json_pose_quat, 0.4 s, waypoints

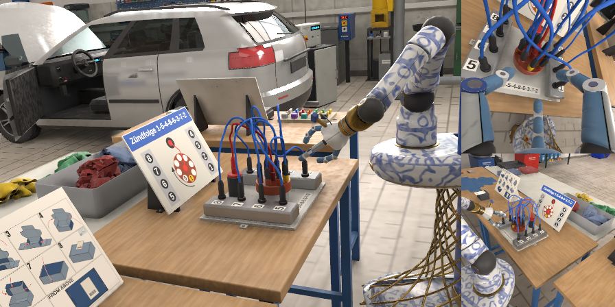R 458 273 1011, 66 -45 -60, -54 -84 4, 74, tips 0 -51 146, 36 21 146, -36 21 147. Base. Camera 550 1780 1496, 10 -95 -30, -99 -8 -9
{"arm": {"position": [0.458, 0.273, 1.011], "rotation": [0.143, 0.860, -0.243, 0.426], "gripper": 0.074, "thumb": [0.000, -0.051, 0.146], "index": [0.036, 0.021, 0.146], "middle": [-0.036, 0.021, 0.147]}, "base": [0.000, 0.000, 0.000]}

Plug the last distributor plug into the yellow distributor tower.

{"arm": {"position": [0.430, 0.293, 1.051], "rotation": [0.126, 0.887, -0.251, 0.368], "gripper": 0.072, "thumb": [0.000, -0.045, 0.146], "index": [0.037, 0.021, 0.146], "middle": [-0.037, 0.022, 0.146]}}
